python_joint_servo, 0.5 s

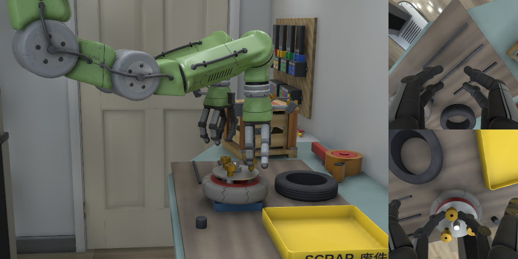R joints -23 7 52 44 133 126 -96, 548 -13 125, 6 -2 -100, -29 -96 0, 126, tips 19 -99 131, 18 104 128, -18 15 147, -18 -23 149. L joints 4 -13 59 63 54 -141 -85, 489 226 119, -1 0 -100, 71 70 0, 39, tips 18 28 147, 18 -27 146, -18 -27 147, -18 27 146. Torso joints 814. Base. Camera 276 -1089 442, 11 97 -22, 99 -11 1
right.servo_j([-0.398, 0.129, 0.909, 0.776, 2.319, 2.206, -1.673])
right.gripper.move(0.126)
right.move_thumb(0.019, -0.099, 0.131)
right.move_index(0.018, 0.104, 0.128)
right.move_middle(-0.018, 0.015, 0.147)
right.move_ring(-0.018, -0.023, 0.149)
left.servo_j([0.067, -0.227, 1.034, 1.098, 0.949, -2.456, -1.483])
left.gripper.move(0.039)
left.move_thumb(0.018, 0.028, 0.147)
left.move_index(0.018, -0.027, 0.146)
left.move_middle(-0.018, -0.027, 0.147)
left.move_ring(-0.018, 0.027, 0.146)
torso.move(0.814)
base.move(0.000, 0.000, 0.000)

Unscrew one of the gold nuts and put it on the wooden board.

right.servo_j([-0.399, 0.098, 1.030, 0.652, 2.440, 2.124, -2.702])
right.move_index(0.018, 0.105, 0.127)
right.move_middle(-0.018, 0.003, 0.143)
right.move_ring(-0.018, -0.017, 0.148)
left.servo_j([0.068, -0.231, 1.036, 1.100, 0.950, -2.457, -1.483])
left.move_index(0.018, -0.028, 0.146)
left.move_middle(-0.018, -0.028, 0.146)
left.move_ring(-0.018, 0.028, 0.147)
base.move(0.000, 0.000, 0.001)
